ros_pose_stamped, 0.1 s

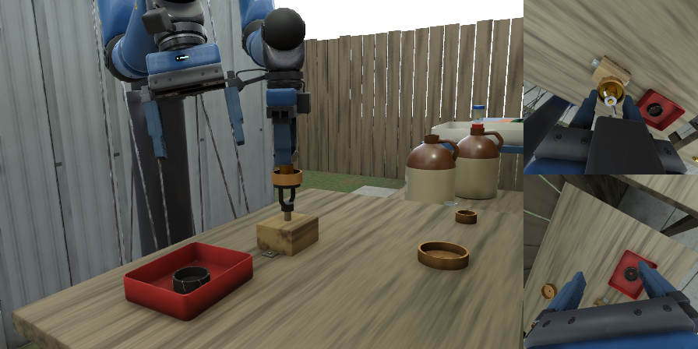R 522 -376 234, 31 -12 -94, -69 -71 -14, 94. L 466 -126 176, 0 0 -100, 47 -88 0, 48. Base. Camera 955 -736 303, -66 73 -20, 75 66 -4
right_pose: {position: {x: 0.5222, y: -0.3762, z: 0.2340}, orientation: {x: -0.910, y: 0.379, z: -0.168, w: 0.007}}
right_gripper: {position: 0.0940}
left_pose: {position: {x: 0.4663, y: -0.1257, z: 0.1756}, orientation: {x: 0.970, y: 0.243, z: -0.001, w: 0.000}}
left_gripper: {position: 0.0476}
base: {forward: 0.0000, left: 0.0000, turn_left: 0.000}

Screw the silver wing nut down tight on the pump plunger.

right_pose: {position: {x: 0.5219, y: -0.3761, z: 0.2342}, orientation: {x: -0.910, y: 0.379, z: -0.168, w: 0.007}}
left_pose: {position: {x: 0.4661, y: -0.1257, z: 0.1756}, orientation: {x: 0.970, y: 0.242, z: -0.001, w: 0.001}}
left_gripper: {position: 0.0076}
base: {forward: 0.0001, left: 0.0000, turn_left: 0.000}
